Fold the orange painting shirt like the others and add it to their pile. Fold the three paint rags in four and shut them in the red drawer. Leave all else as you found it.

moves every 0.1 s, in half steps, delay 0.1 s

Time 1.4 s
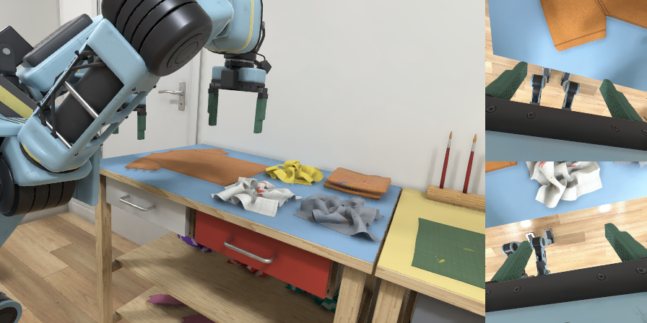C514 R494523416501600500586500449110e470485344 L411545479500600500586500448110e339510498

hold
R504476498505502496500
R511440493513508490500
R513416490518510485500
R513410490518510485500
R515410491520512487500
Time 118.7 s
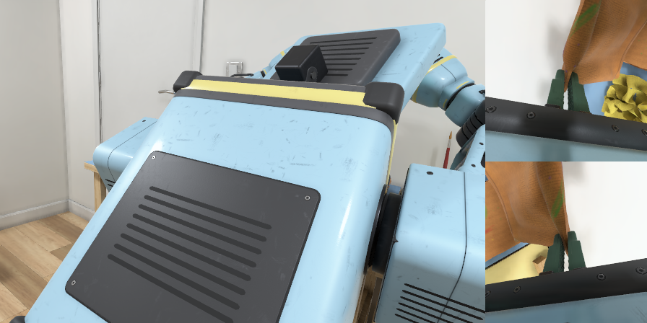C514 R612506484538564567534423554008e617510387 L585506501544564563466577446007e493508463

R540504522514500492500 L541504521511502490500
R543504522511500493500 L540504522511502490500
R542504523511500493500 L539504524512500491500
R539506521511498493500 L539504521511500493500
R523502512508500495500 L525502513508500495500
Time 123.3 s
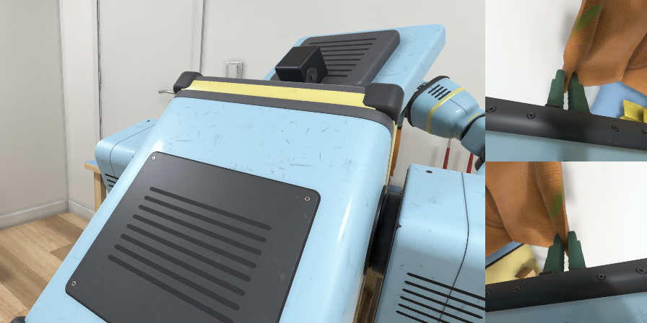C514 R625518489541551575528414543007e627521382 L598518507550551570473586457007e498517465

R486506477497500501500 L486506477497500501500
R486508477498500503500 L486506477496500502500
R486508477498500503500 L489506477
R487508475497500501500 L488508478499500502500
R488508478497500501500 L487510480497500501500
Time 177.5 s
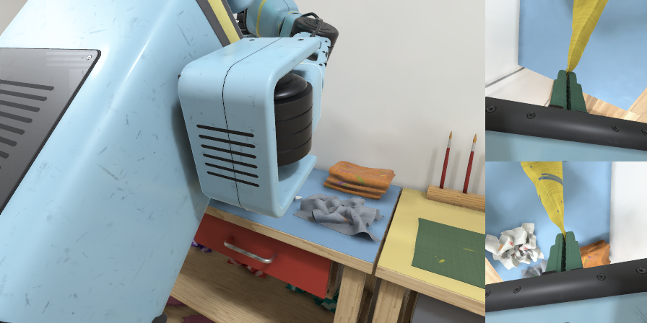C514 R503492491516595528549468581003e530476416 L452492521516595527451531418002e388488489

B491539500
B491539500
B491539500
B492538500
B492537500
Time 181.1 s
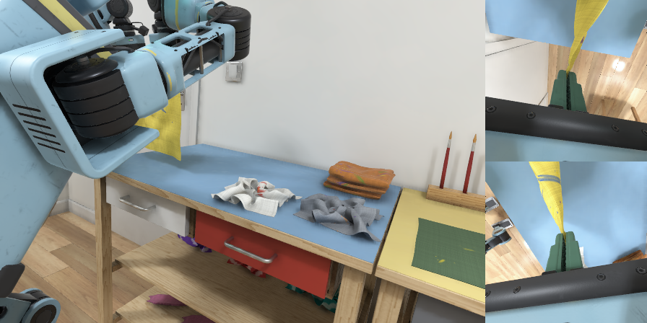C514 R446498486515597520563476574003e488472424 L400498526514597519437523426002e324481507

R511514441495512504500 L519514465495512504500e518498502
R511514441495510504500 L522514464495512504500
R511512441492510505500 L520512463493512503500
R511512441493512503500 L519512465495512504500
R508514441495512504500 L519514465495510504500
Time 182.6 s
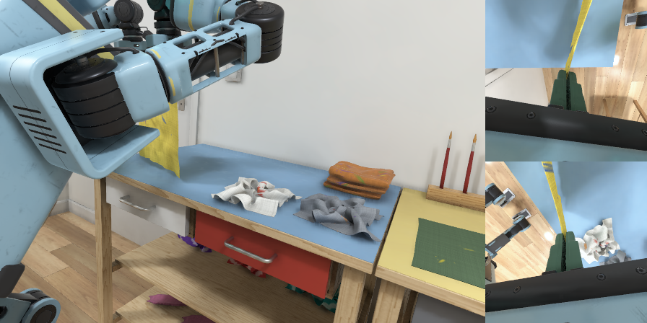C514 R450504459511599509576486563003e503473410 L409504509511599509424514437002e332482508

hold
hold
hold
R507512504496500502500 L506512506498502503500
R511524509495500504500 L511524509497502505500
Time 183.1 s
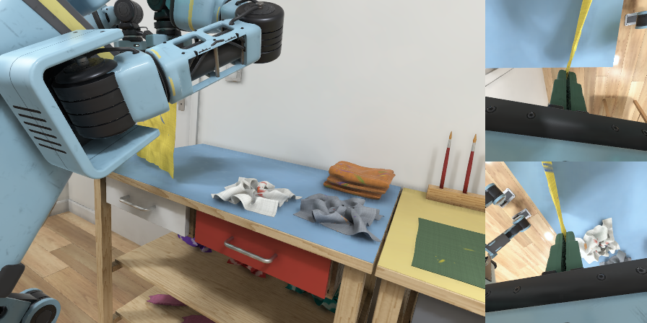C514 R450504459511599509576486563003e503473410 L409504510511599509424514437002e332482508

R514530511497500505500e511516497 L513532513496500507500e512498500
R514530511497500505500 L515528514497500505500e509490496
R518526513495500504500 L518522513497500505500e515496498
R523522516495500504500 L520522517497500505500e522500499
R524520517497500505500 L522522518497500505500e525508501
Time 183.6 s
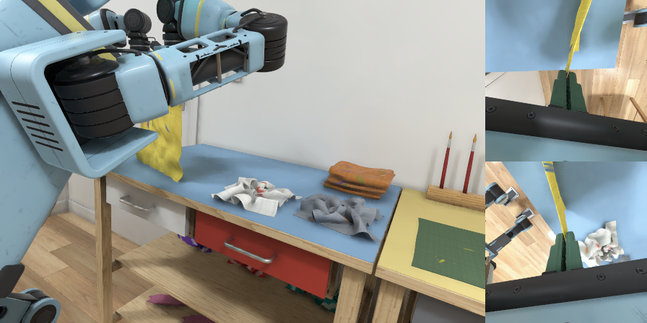C514 R454511462506600505577492564003e505478410 L413511513506600505423508437002e336482508

R523520516497500505500 L522520518497500505500e528508501
R522518518495500504500 L522518518498500503500
R522518518496500502500 L522518518498500503500
R522520518498500503500 L521520520497500505500
R522520518497500505500e505504496 L522520518497500505500
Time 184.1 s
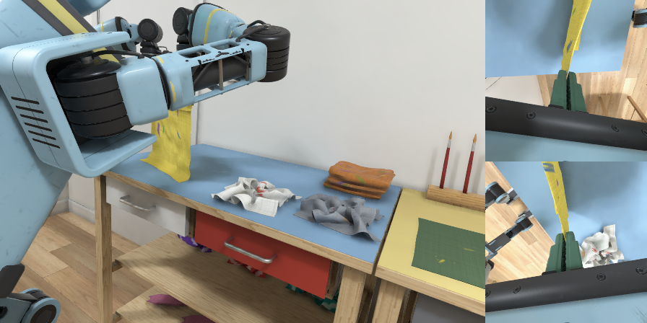C514 R460516467502600501577497564003e507483411 L419516518502600502423503436002e344484508

R522520518e501492494 L522520518
R521520515e500494496 L520520517
R521520515 L520522517
R521520515 L520522517
R520522517 L520520517
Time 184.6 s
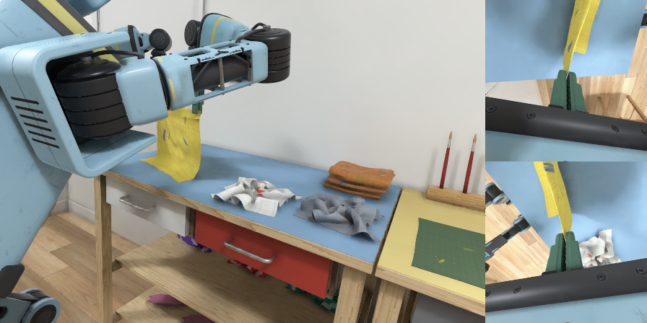C514 R466522472500600500577500564003e508484410 L424522522500600500423500436002e351486508

R520522517 L520522517
R521522515 L520522517
R521522515 L520520517
R521520515 L520520517
R520520517 L520522517500500500500
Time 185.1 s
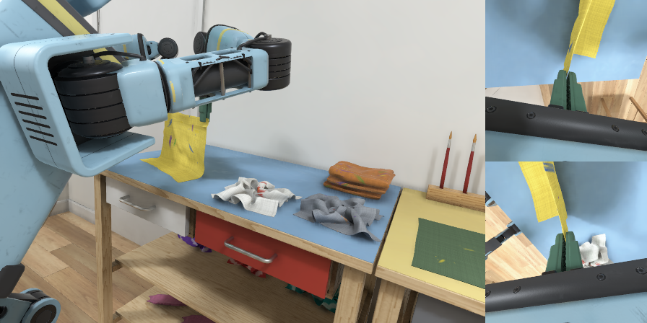C514 R472528476500600500577500564003e509488411 L430528527500600500423500436002e357489507

R520522517 L520522517
R520522517 L520522517
R523524516 L522524518
R524526517 L523526519
R523528519 L522528521
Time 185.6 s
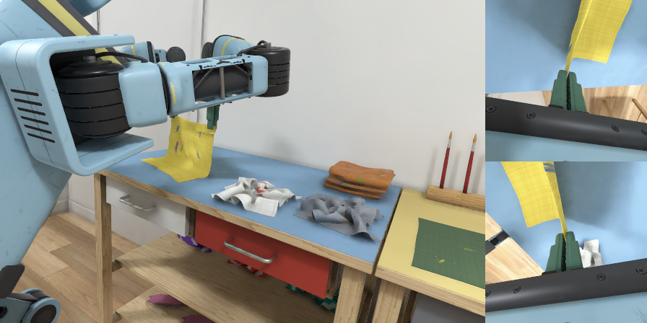C514 R477534481500600500577500564003e509491412 L436534532500600500423500436002e364493506

R523526519e498510508 L522528518
R522528518e498504503 L522528518
R522528518e498510508 L523526519
R522526518 L523526519
R523526519 L523526519
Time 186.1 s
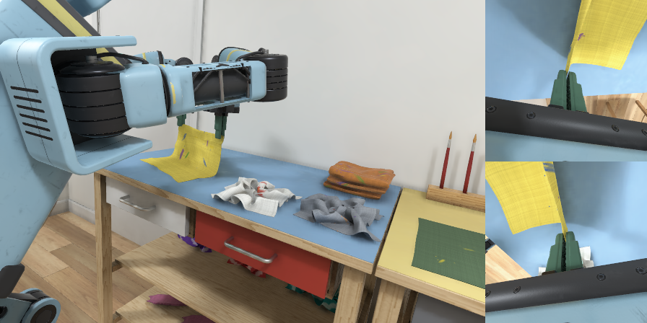C514 R484542486500600500577500564003e508495414 L442542537500600499423500436002e374497502

R523528519 L522530518
R522524518 L521526520
R513516510 L513516513
hold
hold
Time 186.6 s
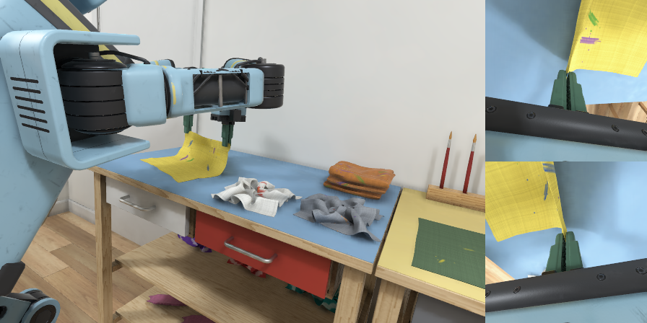C514 R489548491500600500577500564003e507498417 L448548541500600500423500437002e387500494

hold
hold
hold
R491498492 L491496492
R483496485 L481494486
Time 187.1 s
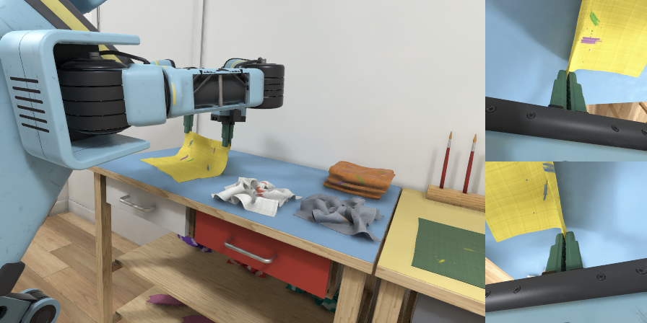C514 R489548491500600500577500564003e507498416 L448548541500600500423500436002e387500494

R478494482 L474494482
R478494482 L475494480
R480494483 L477494481
R480496483 L477496481500498500500e459490521
R478504482e505494491 L477504481
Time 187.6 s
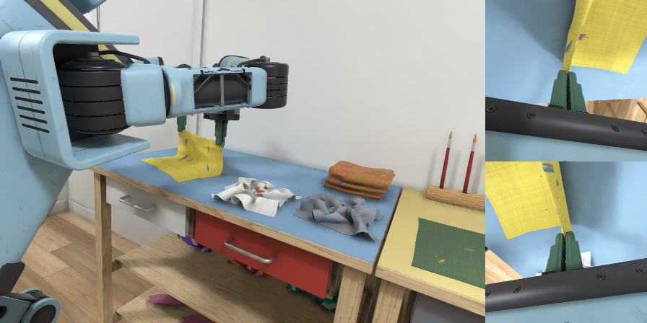C514 R483547486500600500577500564003e509498414 L441547536500600500423500436002e372500504

R478512482 L476512483
R478514482500498500500 L477516484
R479520480 L478520482
R479518480 L478516482
R478518482 L478516482
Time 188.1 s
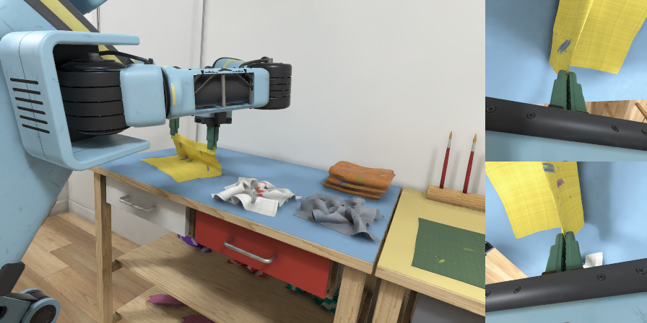C514 R477550481500600500577499564003e511498412 L435550531500600501423501436002e362500508

R478518482 L478516482
R480518483 L477518484
R480518483 L479518485
R482520484 L481520486
R483520485 L481520486499500502500
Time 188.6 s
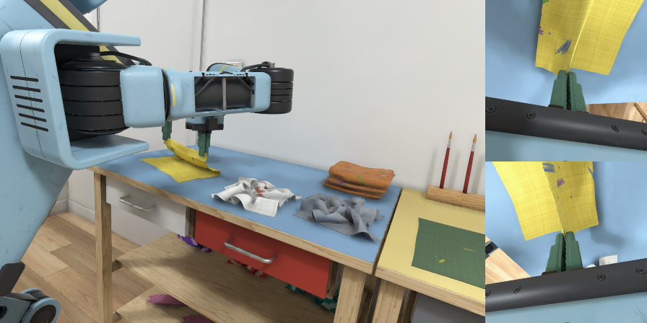C514 R471555476501600500576499564003e512501411 L429555527501600500423501436002e354502511

R483520485 L483520485
R483520485e500500500 L482520487
R483520485 L482522487
R483520485 L481522486
R483520485 L482520487
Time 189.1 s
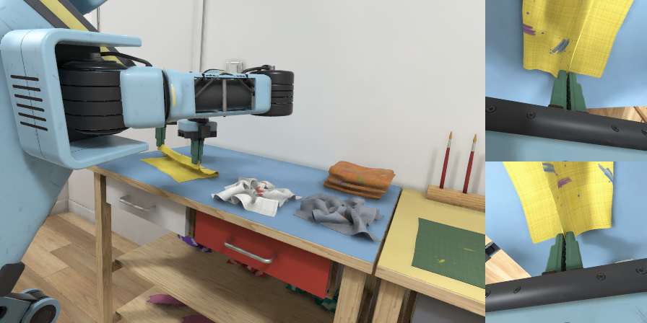C514 R467561472500600500577499564003e512502411 L425561523500600500423500436002e348505512

R485522486 L484522488
R487524487 L486524489e489504503
R487526490 L487524490
R489524491 L489522491
R493514493 L493514496
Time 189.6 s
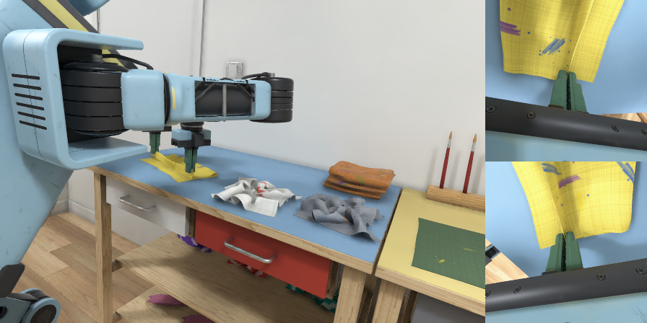C514 R463567469500600500577500564003e512506411 L421567519500600500423500436002e344507513

hold
hold
hold
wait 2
R500502500 L498502499
R501504498 L498506499
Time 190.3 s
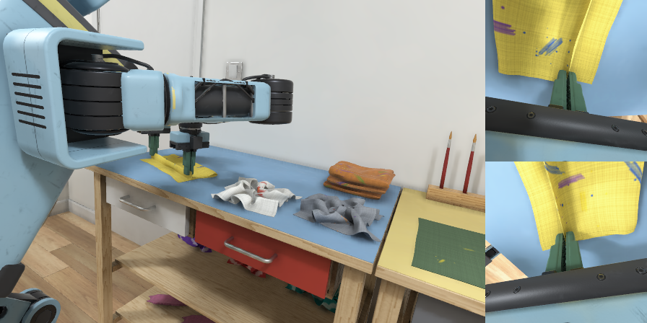C514 R462568469500600500576500564003e512507411 L420568519500600500423500436002e343508513

R501506498 L498508499
R500508500 L500508500
R502508501 L502510504
R505508503 L504512505
R507510504 L506510506
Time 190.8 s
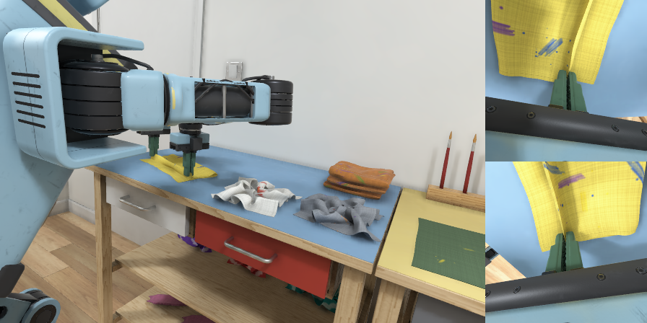C514 R462569469500600500576499564003e512507411 L420570519500600500423500436002e343509513

R505510503 L506506506
R502510501 L502506504
R500510500 L501508503
hold
hold
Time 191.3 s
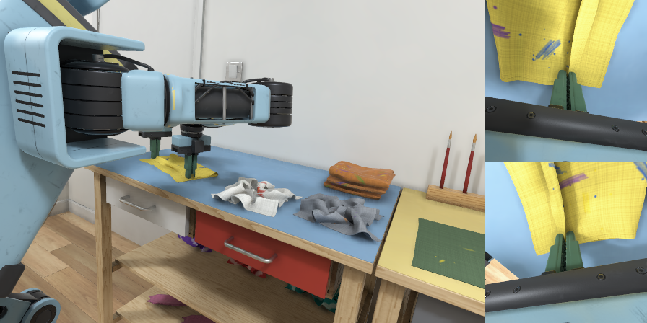C514 R463571470500600500577499564003e512508411 L421572520500600500423500436002e345510513

hold
R498504496497500501505 L497504498500500500510
R496504495497500501512 L493504496500500500513
R494504494500500500500 L491504495
R493504493500500500508 L491504495500500500508
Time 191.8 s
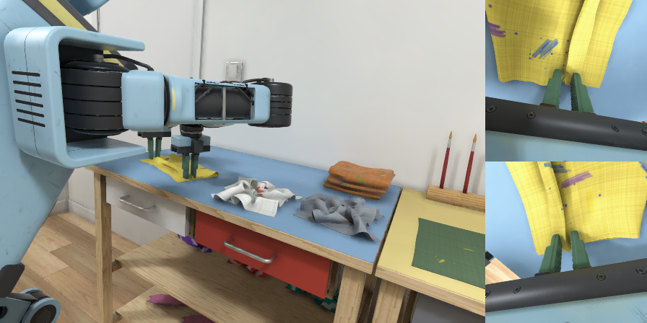C514 R463571469500600500577500564015e512508411 L421572519500600500423500436015e344510513

R493504493 L491504495
R493504493500500500508 L494504494499500502508
R493504493 L493504493
R494504494500500500508 L493504493500500500507
R493504493 L491504495
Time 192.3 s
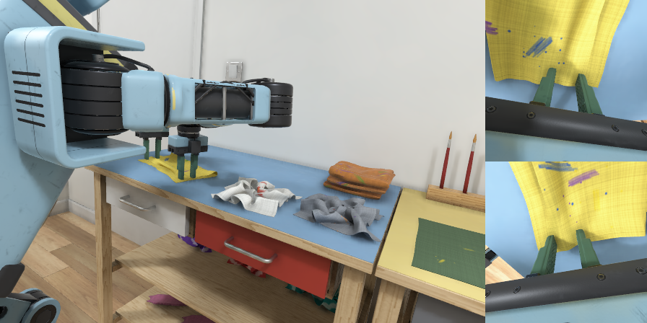C514 R461571468500600500577500564037e512509411 L419572518500600500423500436037e342510513

R493504493498500499508 L493504493499500502509
R493504493e498494503 L493504493
R493504496 L494504494
R495504497 L496504495500500500500
hold
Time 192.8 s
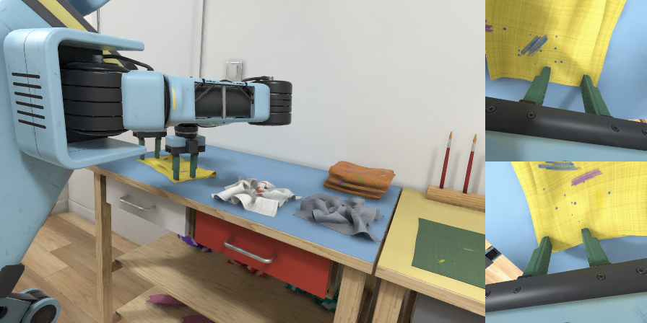C514 R459571466501600500577499564046e512508412 L417572517500600500424500436046e340510513

hold
hold
R489504495499508502500 L506504509500510500500
R479504492499518502500 L515504518500520500500
R475502491500524500500 L519502523500524500500
R475502491500524500500 L519502523500524500500e520496498
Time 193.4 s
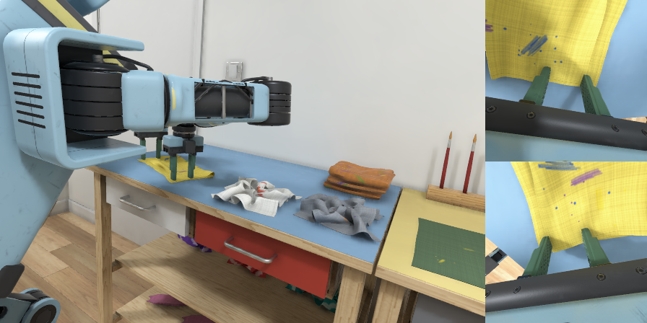C514 R457571465500600500581500559046e512508412 L419572518500600500419500441046e342510513

R474502493500522500500 L520502521500524500500e523496498
R474502496500522500500 L522502521500524500500e525500497
R474504496500524500500 L524502522500522500500e526502495
R474502496500524500500 L522502521500522500500e526502495
R473502498499522502500 L523504519500524500500
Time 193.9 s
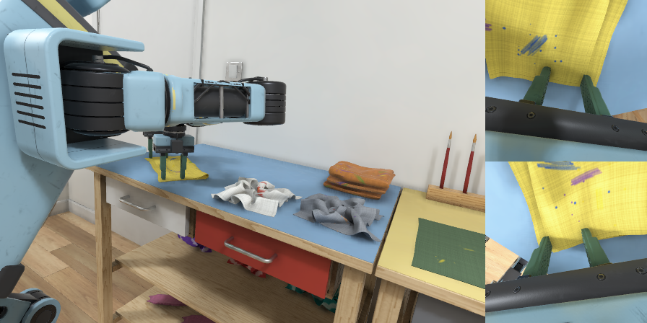C514 R450571464501600500592500540046e509508416 L424572524500600500408500460046e348510512

R474502500499522502500 L524502517500524500500
R473504502500524500500 L526502516501522498500
R473502502500524500500 L526502516501522498500
R472502504500522500500 L526502516500522500500
R472504507500522500500 L527502514502522501500
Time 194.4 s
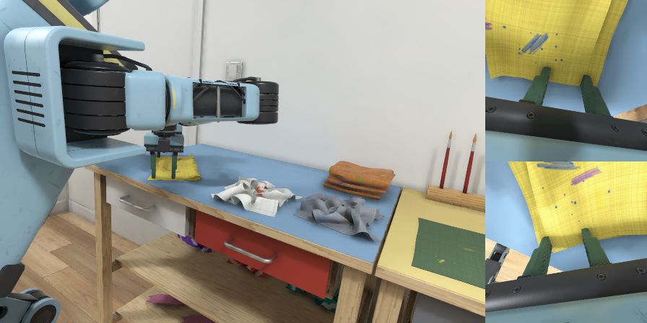C514 R443571464500600500598500519046e506508420 L431572529500600500402500481046e356511511

R474502508500524500500 L528502512502524501500
R474502508500524500500e485496517 L529502511501524498500
R476504509500522500500e481496519 L530502509501522498500
R475502510500522500500 L530502509500522500500
R474502512499524502500 L531502507500522500500
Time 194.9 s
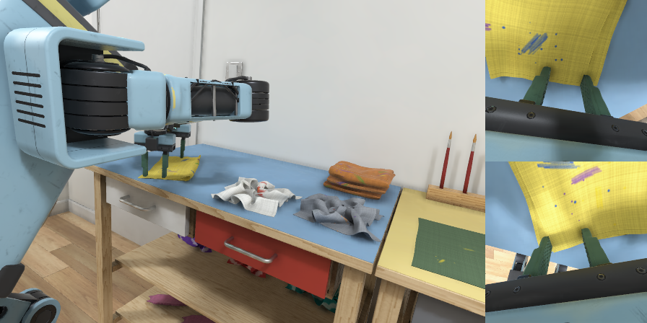C514 R436571466501600500600499497046e501508425 L438572532500600500400500503046e365512508

R477504511500522500500 L529502506501522498500
R486502508500512500500 L517502503
L506502501500504500500
hold
hold
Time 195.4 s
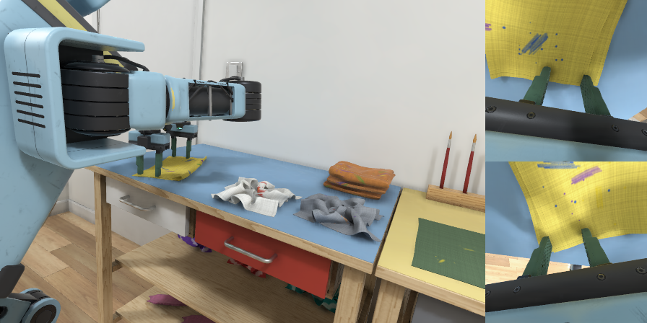C514 R432571468500600499599500483046e497508428 L443572533500600500402500518046e372512505

R494502501502506501500 L509502501501504498500
R492502502500512500500 L517502499501510498500
R492504502500512500500 L521502496500512500500
R491502504500512500500 L521502496500512500500
R491502504500512500500 L521502496500512500500
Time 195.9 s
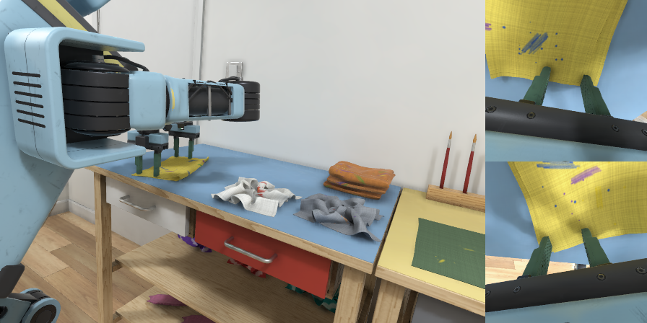C514 R431571468500600500597500476046e496509429 L446572533500600500403500524046e375513503

R491504504500512500500 L519502495500512500500
R490502505500512500500 L520502494500512500500
R490502505499514502500 L519502495500512500500
R491504506499514502500 L519502495501512498500
R492502505500512500500 L519502495501512498500
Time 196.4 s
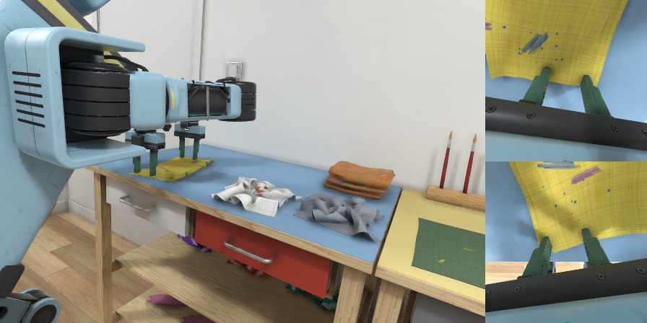C514 R428571469500600500594500465046e494509431 L451572532500600499406500535046e382513499

R491502506500512500500 L520504494500512500500
R493502507500512500500 L520504494502512501500
R493502507500512500500 L520502494500514500500
R493502507500512500500e491494506 L520502494500514500500
R493502507500514500500 L520504494500512500500
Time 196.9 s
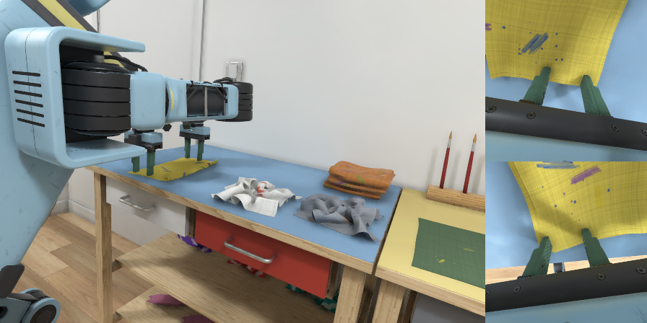C514 R426571471500600499589500454046e492509432 L457572530500600500411500546046e389513493

R493502507500512500500 L518502494500510500500
L512502496501508498500
R499504502502502501500
L502502501500500500500
hold
